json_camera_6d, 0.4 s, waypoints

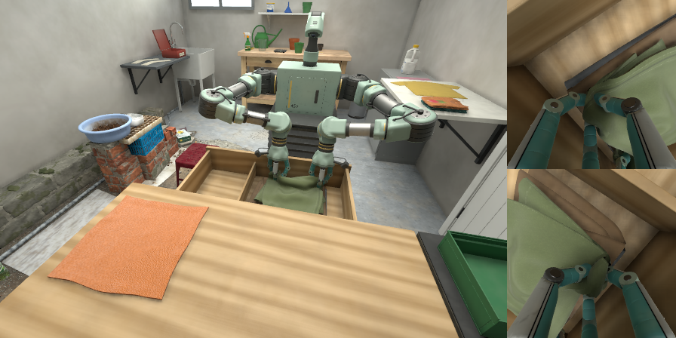R 98 35 1015, -5 91 42, 23 -40 89, 10, tips 0 -7 144, 1 12 144, -19 5 143. L 277 62 977, -5 91 41, -24 39 -89, 8, tips 0 12 146, 9 -7 145, -9 -8 146. Base. Camera 1358, 1 -82 -57
{"right": {"position": [0.098, 0.035, 1.015], "rotation": [-0.971, -0.138, 0.194, 0.234, -0.396, 0.888], "gripper": 0.010, "thumb": [0.000, -0.007, 0.144], "index": [0.001, 0.012, 0.144], "middle": [-0.019, 0.005, 0.143]}, "left": {"position": [0.277, 0.062, 0.977], "rotation": [0.971, 0.143, -0.194, -0.235, 0.390, -0.890], "gripper": 0.008, "thumb": [0.000, 0.012, 0.146], "index": [0.009, -0.007, 0.145], "middle": [-0.009, -0.008, 0.146]}, "base": [0.000, 0.000, 0.000]}

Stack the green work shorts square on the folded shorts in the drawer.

{"right": {"position": [0.097, 0.032, 1.017], "rotation": [-0.971, -0.138, 0.194, 0.235, -0.426, 0.873], "gripper": 0.073, "thumb": [0.000, -0.048, 0.146], "index": [0.043, 0.023, 0.146], "middle": [-0.040, 0.024, 0.147]}, "left": {"position": [0.279, 0.060, 0.980], "rotation": [0.971, 0.143, -0.194, -0.238, 0.429, -0.872], "gripper": 0.075, "thumb": [0.000, 0.048, 0.146], "index": [0.042, -0.024, 0.146], "middle": [-0.041, -0.024, 0.146]}, "base": [0.000, 0.000, 0.000]}
